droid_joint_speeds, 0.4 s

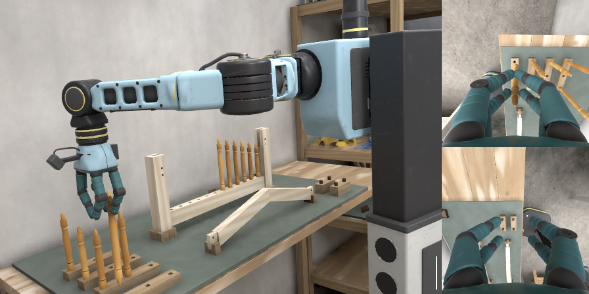R joints 88 88 -74 120 -83 102 18, 372 -369 313, 0 0 -100, -97 -26 0, 43, tips 19 -30 131, 19 30 131, -19 30 131, -19 -30 131. L joints 91 135 -90 97 -90 90 -23, 123 659 236, 1 0 -100, 97 26 1, 0, tips 19 5 131, 19 -8 131, -19 -14 131, -19 14 131. Torso joints 750. Base. Camera -686 858 485, 84 -50 -18, -52 -85 -8

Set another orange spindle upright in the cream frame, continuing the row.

[-0.01, 0.00, -0.01, 0.00, -0.01, -0.01, 0.00, 0.61, 0.000, 0.000, 0.000, 0.000, 0.000, 0.000, 0.000, 0.000, 0.000, 0.000, 0.000, 0.000, 0.00, 0.21, 0.28, 0.71, 0.14, 0.25, 0.51, 1.00, 0.000, 0.000, 0.000, 0.000, 0.000, 0.000, 0.000, 0.000, 0.000, 0.000, 0.000, 0.000, 0.005, 0.000, 0.000, 0.000]
